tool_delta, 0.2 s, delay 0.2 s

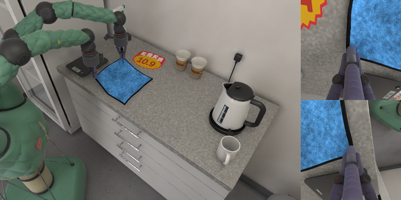R -293 827 951, 0 100 0, -38 0 -93, 6. L -156 828 1131, 0 100 0, 13 0 -99, 5. Camera 906, 1 73 68, 100 -2 0

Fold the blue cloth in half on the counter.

R440493475499499498498 L450462474501500498495
